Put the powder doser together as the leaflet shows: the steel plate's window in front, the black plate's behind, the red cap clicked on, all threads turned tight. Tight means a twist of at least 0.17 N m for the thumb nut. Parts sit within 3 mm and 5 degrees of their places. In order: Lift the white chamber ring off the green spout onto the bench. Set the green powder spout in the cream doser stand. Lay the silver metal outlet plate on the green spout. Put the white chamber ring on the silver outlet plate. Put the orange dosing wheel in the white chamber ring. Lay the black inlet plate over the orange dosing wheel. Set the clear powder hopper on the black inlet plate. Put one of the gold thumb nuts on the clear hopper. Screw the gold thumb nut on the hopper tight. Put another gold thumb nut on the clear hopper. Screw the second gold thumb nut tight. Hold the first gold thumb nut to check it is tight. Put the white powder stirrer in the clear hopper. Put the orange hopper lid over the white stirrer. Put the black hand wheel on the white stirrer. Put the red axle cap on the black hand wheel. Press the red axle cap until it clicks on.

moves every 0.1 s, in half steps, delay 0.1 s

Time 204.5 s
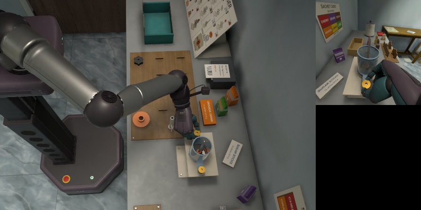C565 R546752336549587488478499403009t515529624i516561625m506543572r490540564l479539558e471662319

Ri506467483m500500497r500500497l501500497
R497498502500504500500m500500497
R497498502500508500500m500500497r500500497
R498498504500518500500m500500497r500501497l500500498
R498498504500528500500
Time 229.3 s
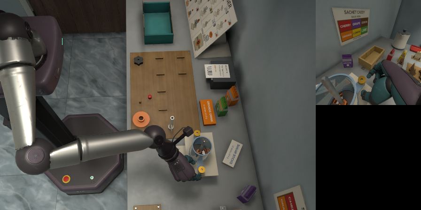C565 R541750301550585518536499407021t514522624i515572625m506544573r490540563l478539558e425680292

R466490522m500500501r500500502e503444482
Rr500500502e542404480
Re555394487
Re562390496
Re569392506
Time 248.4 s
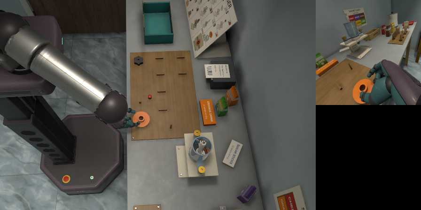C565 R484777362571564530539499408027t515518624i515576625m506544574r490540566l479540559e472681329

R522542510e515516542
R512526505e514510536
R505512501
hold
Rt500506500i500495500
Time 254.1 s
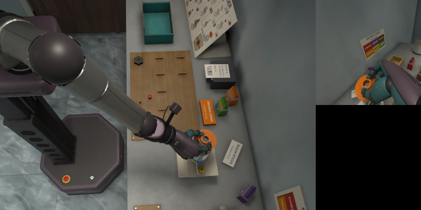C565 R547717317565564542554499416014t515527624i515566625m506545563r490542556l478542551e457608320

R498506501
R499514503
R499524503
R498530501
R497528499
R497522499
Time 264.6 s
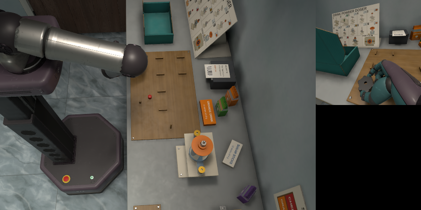C565 R483778444497571571600499506024t515520624i515573625m506545565r490541558l478541553e486672364

R512488456500506500500
R522476427500510500500
R530464404500514500500
R536452391500516500500
R537448388500518500500
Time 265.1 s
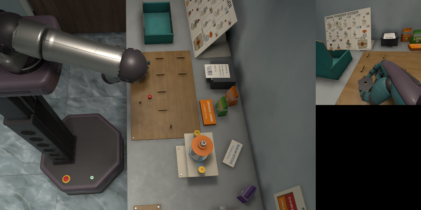C565 R486775434500571571600499501024t515520624i515573625m506545565r490543557l478541552e486668356

R540442389502518499500i501493499
R541440391502518499500
R541438391500518500500
R542438393500520500500t501508499
R543436394500520500500
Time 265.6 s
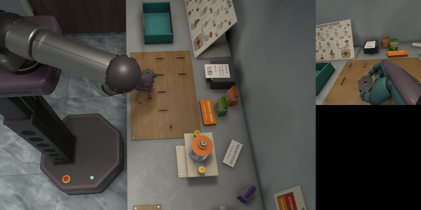C565 R497762408511571570599499486024t515520624i515573625m506545565r490543557l478541552e483652339

R543436394500520500500
R545434395500522500500
R546434397500522500500e460414459
R547436398500522500500e459416466
R547436398499522498500t501506499
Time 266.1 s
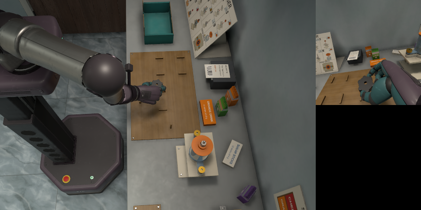C565 R507748385522571567595499470023t515521624i515573625m506545565r490543557l478541552e475634327

R548438396499524498500
R548438396500526500500
R549438397500526500500
R552440398500528500500
R553442400499528498500
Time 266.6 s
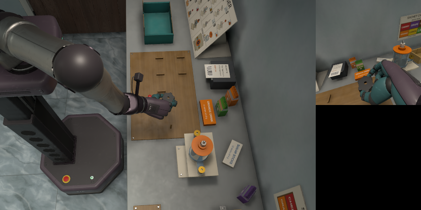C565 R518735363534571562588499453024t515520624i515573625m506545565r490543557l478541552e465618321

R555444399499528498500
R556446398500530500500
R558450397500530500500
R560454396500534500500
R561460398500534500500
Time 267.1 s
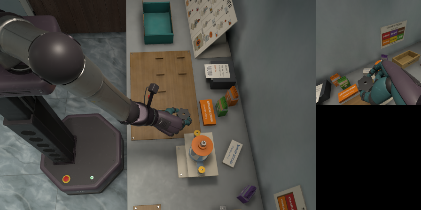C565 R531723340546571554576499435024t515520624i515573625m506545565r490543557l478541552e457608320

R563468401500534500500
R562478408500534500500t500508499i500492499
R551488424499528498500t501510498i501490498m500500499l500500499
R538494446499522498500t501511498i501489498r499500499l500501499
R519498468t501513498i502488498
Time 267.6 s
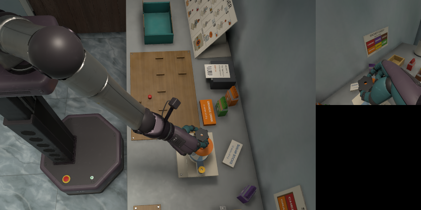C565 R544718320558570542559499419023t515521624i515573625m506545564r490543557l478541552e457605322

Rt500508499i501492499m500500499
R501498497t500506499i501494499
Rm500500501l501499501
R498498501r500500501
hold
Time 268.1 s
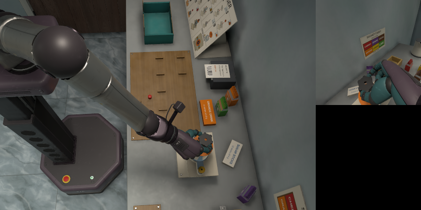C565 R547718317559570539556499417024t515520624i515573625m507545564r490543557l478541552e459606323

hold
R497498502
R495498503
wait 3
R498502501500502500500
R498506501500504500500
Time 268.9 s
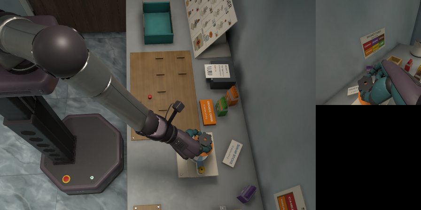C565 R546718317559570539556499417024t515520624i515573625m506545565r490542558l479541552e459606323

R498510501
R498514501
R498516501
R498518501
R498516501
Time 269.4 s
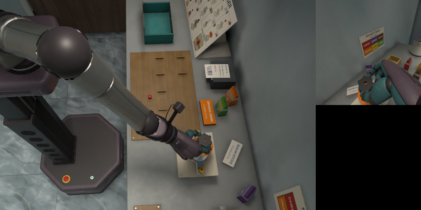C565 R546721317560570538555499416024t515520624i515573625m506545565r490542558l479541552e460608323

R498516501
R497516502
R497518502
R497518502
R498514501
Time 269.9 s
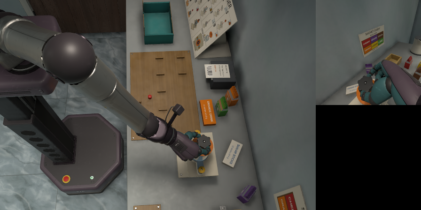C565 R546725317560570538555499416024t515520624i515573625m506545565r490542558l479541552e462611322

R498510501
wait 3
Rt500503500i500497500
Rt500501500i500499500
Rt500498500i500502500
Rt500496500i500504500
Rt500494500i500506500m500499502r500500502l500500502
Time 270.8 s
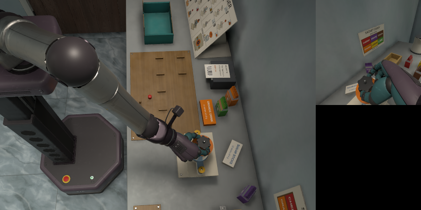C565 R546727317560570538555499416025t515520624i515574626m506545565r490542558l479541552e463613322

Rm500499505l500499504
Rt500497500m500500506r500497504
Rm500500506r500498504l500500503
R493488504m500500505r500500503l500500502
R485470511r500501503
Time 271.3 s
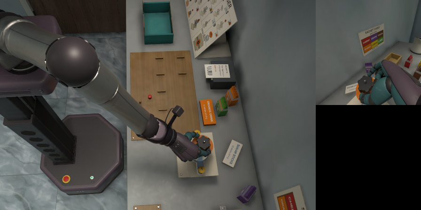C565 R546727317560570538555499416033t515514624i515580626m506544571r490540562l478540556e463613322

R470458529r500500502l500500501
R447456552500498500500r500499503l501500501
R429474573500494500500t500511500i500489500m500500501l501499502
R418496585500490500500t500505500i500495500m499500500r500500501l501499501
R416524590500486500500l500499501e509500516
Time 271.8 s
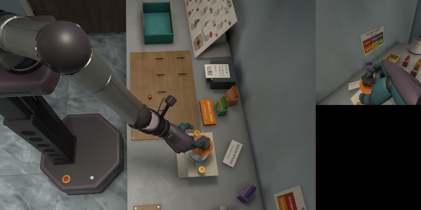C565 R539720324560570538555499417031t515515624i515578626m506544574r490540566l479540558e460605326

R418542589500484500500t500504500i500496500
R421558587500484500500t500504500
R424566584500486500500m501500501
R427572582500486500500t500503499i500495499m501500500
R430578578500486500500t500502500i500499500m500500501
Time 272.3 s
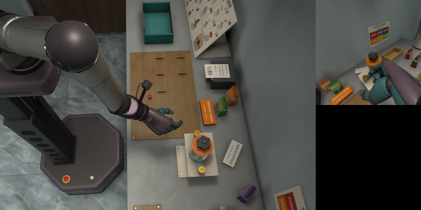C565 R522729344555571544564498423019t515523625i515570626m506543574r490540566l478539559e464610328

R432582579500486500500t500501500
R436584577502486499500
R438586576502486499500
R439588575500486500500
R441592574500488500500
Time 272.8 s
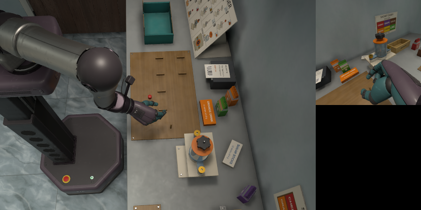C565 R508747361551570550571498430017t515525624i516569626m506543574r490540566l478539559e474631327

R444592574500488500500
R445590573500488500500
R450586573500488500500
R456574567500490500500
R468558556500492500500
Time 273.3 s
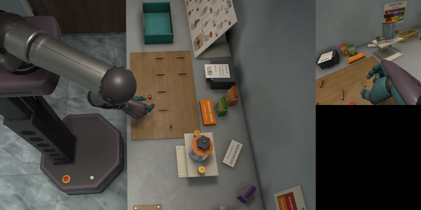C565 R496766377546571554577498437017t515525624i516569626m506543574r490540566l478539559e480657333

R478536538500494500500
R490516519
R495504507
hold
hold
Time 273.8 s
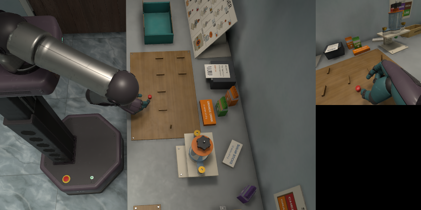C565 R492774385543571556580498440017t515525624i516569626m506543574r490540566l478539559e480668338

hold
hold
hold
R501498497
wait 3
R508512514
R518524527
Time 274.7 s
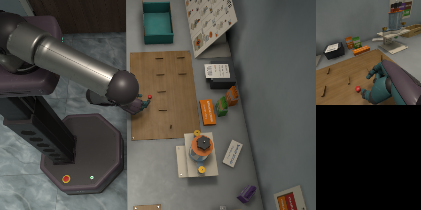C565 R492774385543571556580499440017t515525624i516569626m506543574r490540566l478539559e480668338

R525540539
R527546538
R521548532
R515542521
R507526512
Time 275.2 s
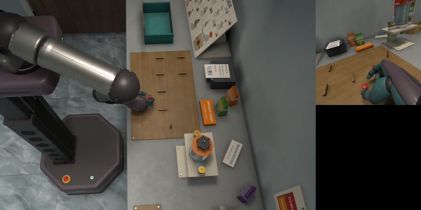C565 R497782391543571556580498440017t515525624i516569626m506543574r490540566l478539559e481674343

R503512505
hold
Rt500505500i500493499
hold
hold
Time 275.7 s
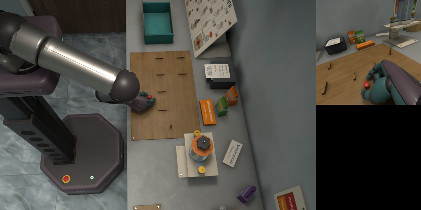C565 R498786393543571556580498440016t515525624i516568626m506543574r490540566l478539559e480677344

Rt500504500i500496500
Rt500504500i500497500
Ri500496500
Rt500501500i500499500
Rt500505498i501495498m500500499r500500499
Rt500510497i501490497m500500497r500500497l501501498
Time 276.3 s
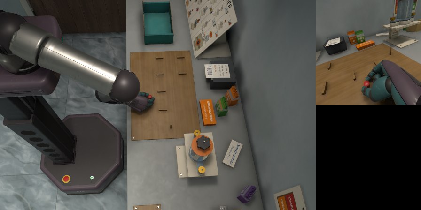C565 R498786393543571556580498440006t515531625i516561626m506543574r490540566l478539559e480677344

Rt501513496i502488496
R497496499m500500497r500500497l501501497
R497484499i502489496m500500497r500500497l501500498
R497470499m500500497l501500498
R499460498m500500497r500500497l500500498
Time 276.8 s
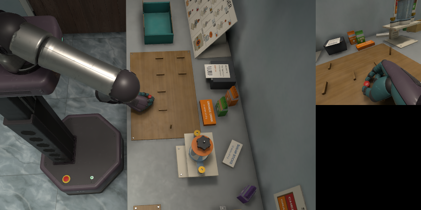C565 R498785393543571556580499440005t515532624i516560625m506544571r490540562l479540556e480677344

R499458498m500500497l500500498
R497470499
Rt502513496m500500497r500501497l500501498
hold
R500498500m500500497l500501498
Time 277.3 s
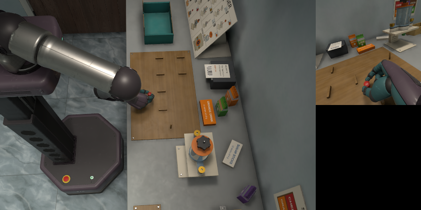C565 R498778393543571556580498440005t515532624i516559625m506544567r490540559l479540554e482671343

hold
R501496497m500501498r500501499l500501498
R506486487500502500500
R516470472500504500500
R531450450500506500500t502512497r499501499
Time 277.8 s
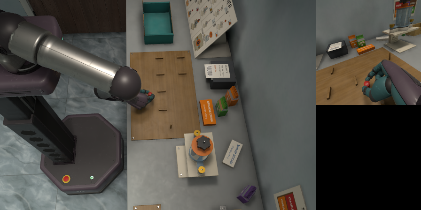C565 R499777392544571556580498440005t515533624i516560625m506545563r490542556l478542551e482670343

R541434432500506500500
R551424420500508500500
R553422416500508500500
R555422415500508500500
R555422412500508500500
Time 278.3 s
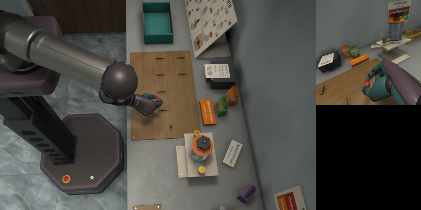C565 R509763377546571553576499435005t516532624i516560625m506545563r489543556l478542550e481652334

R555422412500510500500
R555422412500510500500
R556422414500510500500
R556422414500510500500
R556422414500510500500
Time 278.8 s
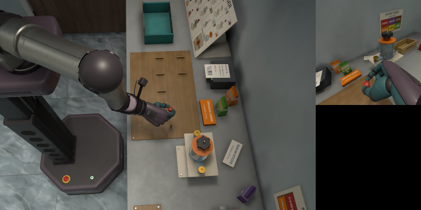C565 R521747358550571550572499430005t516532624i516560625m506545563r489543556l478542550e474630327

R558422413500510500500
R558422413500512500500
R558424413500512500500
R558424413499514498500
R558428413499514498500
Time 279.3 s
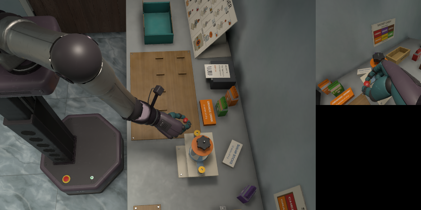C565 R534730339554571546566499425005t516532624i516560625m506545563r489543556l478542550e465614324

R555434412500516500500
R552444414500518500500
R542462425500516500500
R530480443500512500500
R516494468
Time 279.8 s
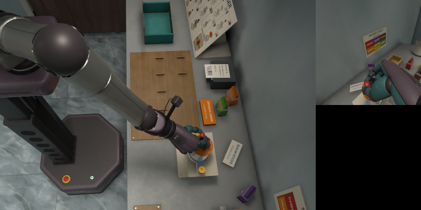C565 R546718321559571539557499418005t516532624i516560625m506545563r489543556l478542550e459606324

R505498485500504500500
hold
hold
hold
hold
hold
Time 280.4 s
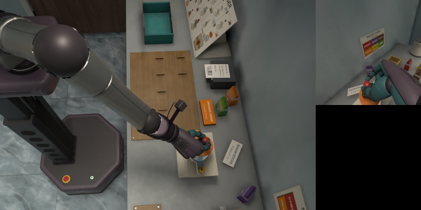C565 R547718318560571538555499416005t516532624i516560625m506545563r489543556l478542550e459606323

R497500502
R498498504
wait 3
R498504501
R498510501
R498516501
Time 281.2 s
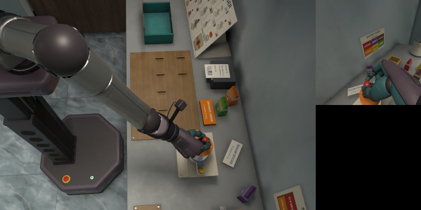C565 R547718318560571538555499416005t516532624i516560625m506545563r489543556l478542550e459606324

R498516501
R498516501
R497514502
R497510502
Rt501509497i501492497
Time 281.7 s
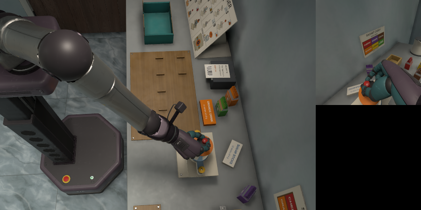C565 R547722318560571538555499416005t516533624i516560625m506545563r489543556l478542550e461609323

R498500501t500503499i500497499
Rt500499500i500501500
Rt500496500i500503500
Rt500495500i500505500
Rt500493500i500507500m500498503r500500503l500498504
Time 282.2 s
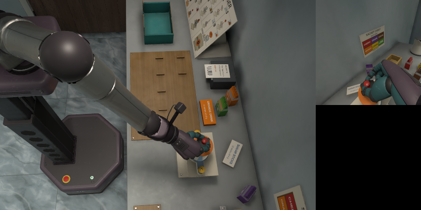C565 R547723318560571538555499416008t516531624i516562625m506545563r489543556l478542550e461610323

Rt499495500i499505500m500498505r500499504l500499503
Rm500499509r501498507l501498506
Rm500500506r500499504l501499502
R498492501494502506500m500500502r500500504l501498503
R498486501490506515500m500500502r500500502l501499503
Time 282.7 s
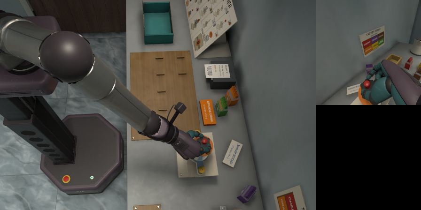C565 R547723318560571538555499416016t515525624i515568625m506543571r490541562l478540556e461610323

R500482504484508523500m500500502r500500502
R500482507482512529500r500500502
R501482506481514534500t500501500m500501502r500500502l500500501
R500482504480514537500
R502482503480514537500r500499501
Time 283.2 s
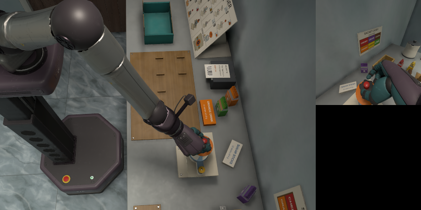C565 R547721318549583527550499413016t515524624i515569625m506543573r490541565l479538559e467602340

R503482505479514535500l500501501
R505482504481514532500
R506484506486512527500
R504486502489508518500
hold
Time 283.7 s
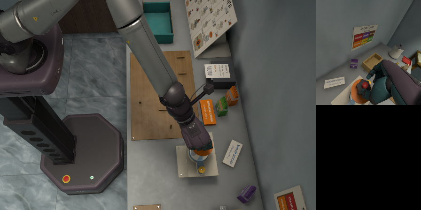C565 R547718318528595512541499409016t515525624i515569625m506543574r490540566l478539560e475605376

hold
hold
hold
hold
hold
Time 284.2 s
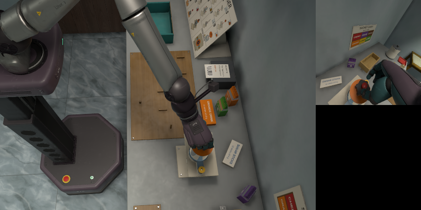C565 R547717318525597509540498408016t515525624i515569625m506543574r490540566l479539560e476608383

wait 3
R496500498
Rt500504500i500497500
R495500496
Rt500504500i500497500
Rt500504500i500496500
hold
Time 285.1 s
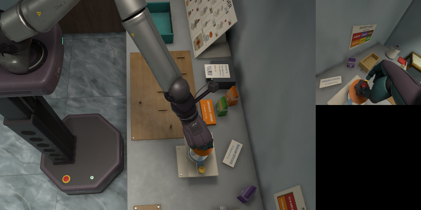C565 R547718318525597509540498408011t515529624i515566625m506543574r490540566l479539560e476608383

Rt500503500i500496500
Rt500503500i500496500
Rt500504500i500496500
Ri501496500
Rt500504500i501496500
